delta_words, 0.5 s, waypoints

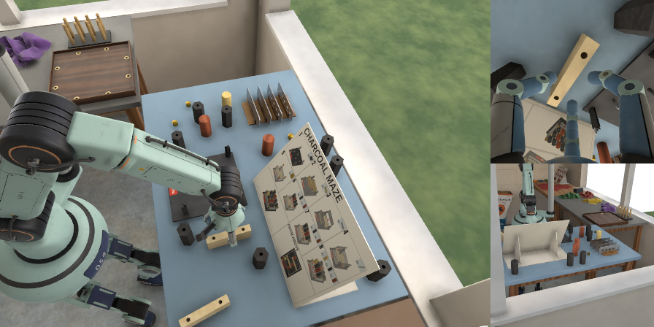R -39 852 332, -1 100 0, -31 -1 95, 50, tips 0 -33 146, 28 16 146, -28 16 146. Base. Camera 932, 1 84 55, 100 -1 0

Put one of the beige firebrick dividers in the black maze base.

R right 1 down 38 tipaway 0 close 14t500509500i493496500m507496500
